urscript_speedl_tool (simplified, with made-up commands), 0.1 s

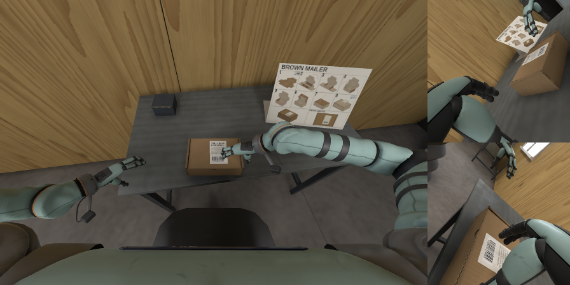R 84 488 249, -9 99 5, -97 -10 21, 81, tips 13 -10 103, 18 89 104, 3 89 105. L -285 487 192, 27 90 33, -58 43 -69, 81, tips 13 10 103, 18 -89 104, 4 -90 106. Base. Head 0 53. Camera 1425, 0 83 55, 100 0 0

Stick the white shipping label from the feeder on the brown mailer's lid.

right: speedl(in_tool([-0.009, -0.202, -0.028, -0.26, -0.11, 0.58]), a=5)
right: rq_move(0)
right: set_thumb([0.000, 0.000, 0.000])
right: set_index([0.000, 0.000, 0.000])
right: set_middle([0.000, 0.000, 0.000])
left: speedl(in_tool([0.001, -0.005, -0.001, -0.01, 0.03, 0.01]), a=5)
left: rq_move(0)
left: set_thumb([0.000, 0.000, 0.000])
left: set_index([0.000, 0.000, 0.000])
left: set_middle([0.000, 0.000, 0.000])
set_base([0.000, 0.000, 0.00])
set_head([0.00, 0.00])
